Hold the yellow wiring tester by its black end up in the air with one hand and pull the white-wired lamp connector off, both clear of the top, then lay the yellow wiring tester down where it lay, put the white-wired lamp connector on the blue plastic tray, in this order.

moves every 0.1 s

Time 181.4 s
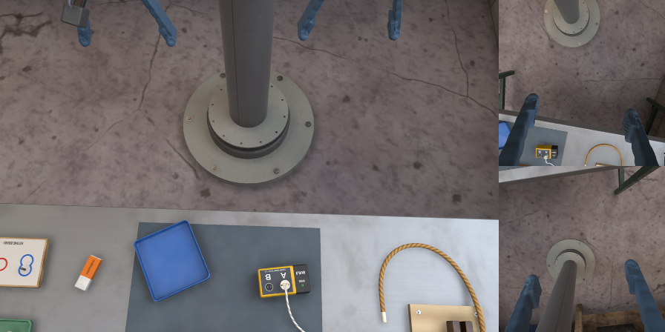C569 R452656367500600500400500500124e375603397 L539648364500600500600500500124e618608372

R500500500500500500460 L500500500500500500460
R502501496499500500460 L500502496501498501460
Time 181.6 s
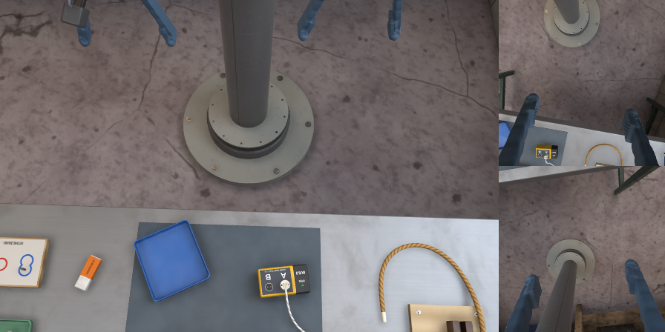C569 R452656367500600500400500500124e375603397 L539648364500600500600500500124e618608372

R506502490498500500460 L499506489502494502460
R512504482497501500500 L497511478505489505460
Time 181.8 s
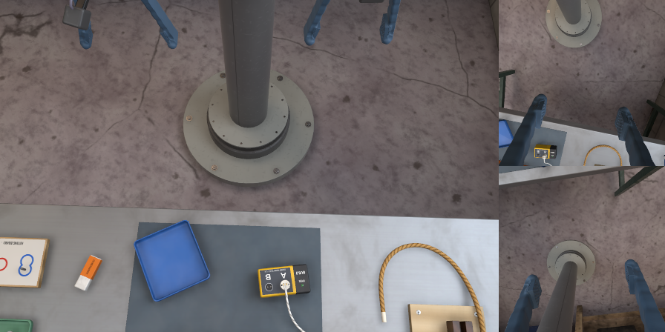C569 R452656366500600499400500500124e375603397 L539648363499600501600501502103e619608372

R517505473496501500500 L496516468507484507471
R520506467494501500460 L495519461508481509500
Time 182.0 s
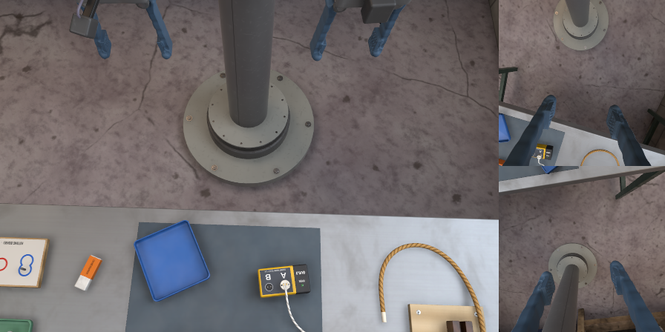C569 R456657361500600497400500501078e378603394 L538651356494600506599505513074e619611372

R522507464493501501460 L495521458508479510500
R523507463493501501460 L495522457508478510500
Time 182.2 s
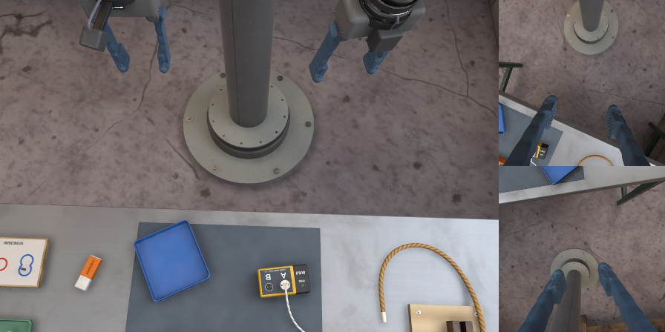C569 R458658356500600494400500502050e381603391 L537654351489599509597509522074e619615372

R523507463493502500472 L495522456508478510500
R523507463493502500500 L495522456508478510500
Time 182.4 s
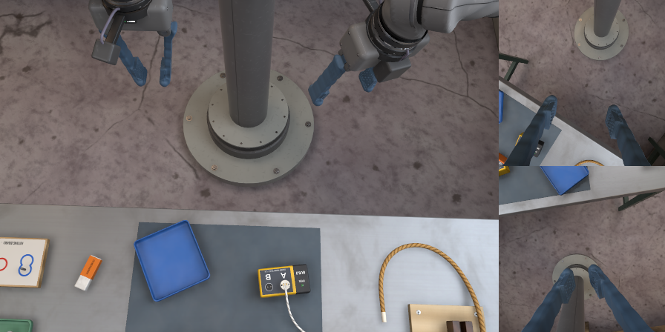C569 R462659350499600491400499502022e386603388 L537657344483598512593512534074e620618372

R522507463493501500500 L494521455508478511500
R523507463493501500500 L494521455508478511500
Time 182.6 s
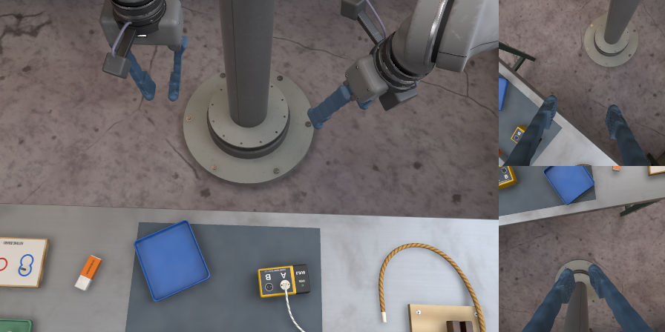C569 R467660343499599486400499504022e390603385 L536662335473595515586516549074e619622371

R523507463493501500500 L494521455508478511500
R523507463493501500500e526507484 L494522455509478510500
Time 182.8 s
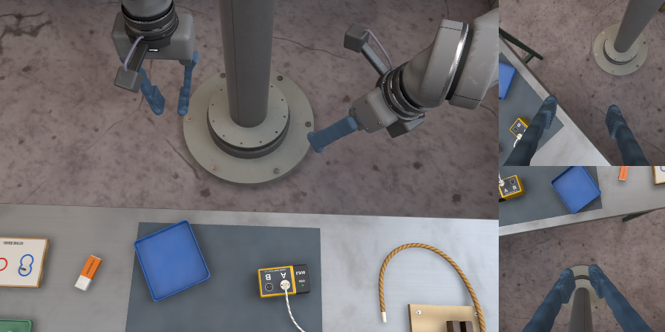C569 R471661337499599483400499504022e394603382 L535665328466593516578518560074e618625370

R523507463493501500500e526508485 L494521455509478510500
R523507463492501500500e527508486 L494521455508477510500
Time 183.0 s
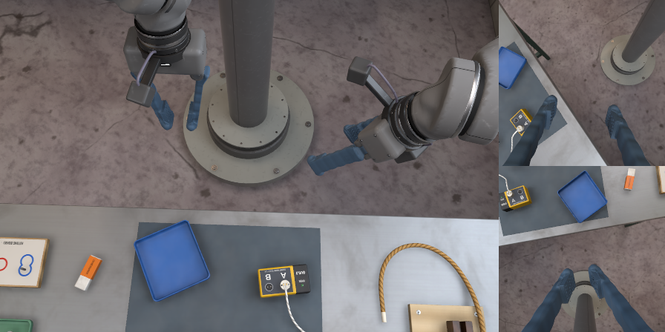C569 R473662332499598480400499505022e399605380 L534668322461590517571518568074e617628369

R523507463492502500500e527507487 L495521455508477510500
R523507463492502500500e528506487 L495521455508477510500
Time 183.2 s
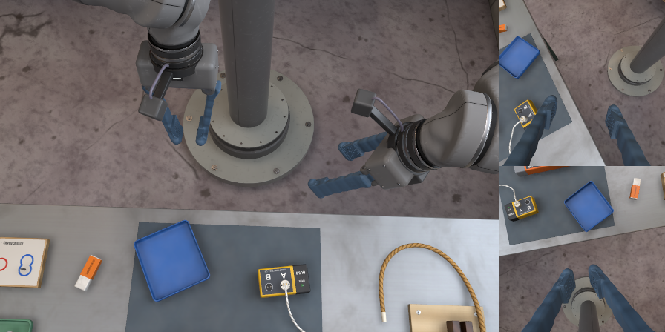C569 R477663326498597477400500506022e403606378 L533671315454587516561519577074e615632368

R523507463493501500500e529507488 L494522455508478510500
R523507463493501500500 L494523456508478511500
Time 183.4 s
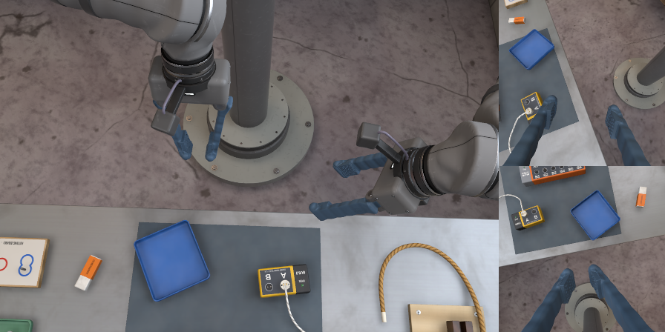C569 R481665320498596473400500507022e408607376 L533675308447584514550517585074e613635367

R523506463493501501500 L494523456508478511500
R523506463493501501500 L495524457508477511500
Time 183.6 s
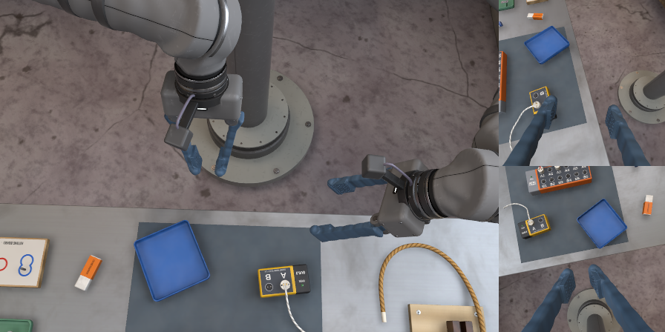C569 R486666312497595469400499508022e413608374 L531679299439579510535515592074e610638365

R523506463492501500500 L495524457509477510500
R522507463492501500500 L495526458509477510500
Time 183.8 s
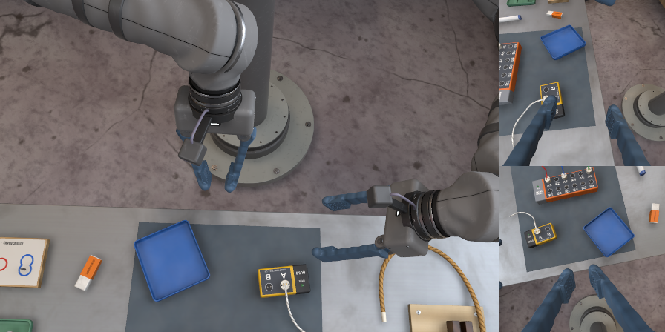C569 R490667306497594465400499508022e419608372 L531683292434575507522511597074e608642364

R522507463493501500500 L494527459508478510500
R521506465493501500500 L495529464508479509500
